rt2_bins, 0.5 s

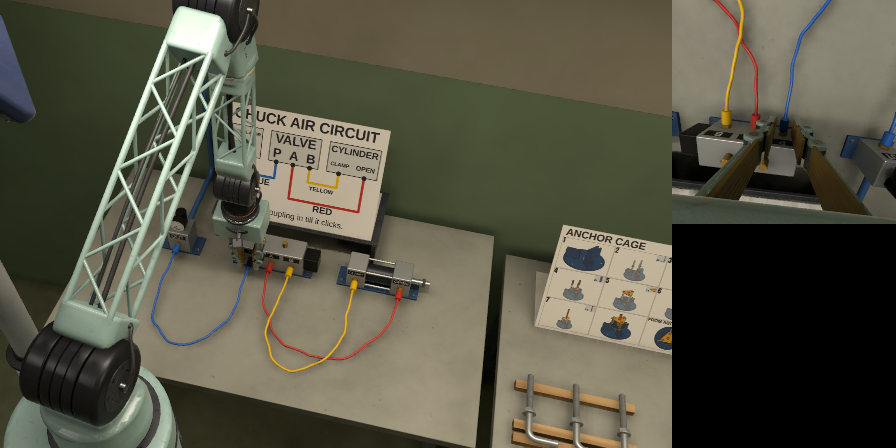R 540 332 66, 10 8 -99, -65 76 0, 30. Base. Camera -17 -640 1563, 42 48 -77, 79 -61 5

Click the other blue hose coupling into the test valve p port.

0 107 110 186 128 128 128 155 128 128 128
